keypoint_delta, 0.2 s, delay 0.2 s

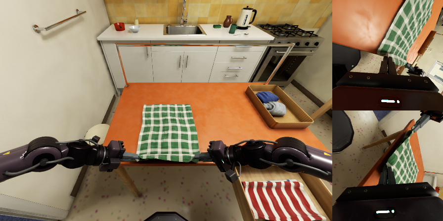R 132 518 231, -70 67 25, -54 -73 42, 2. L -131 519 232, 70 67 25, 55 -73 42, 2. Base. Head 0 46. Camera 1411, 0 72 69, 100 0 0

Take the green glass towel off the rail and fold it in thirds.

R499516482507505502509512495 L501516482492512495494505501 B500500500
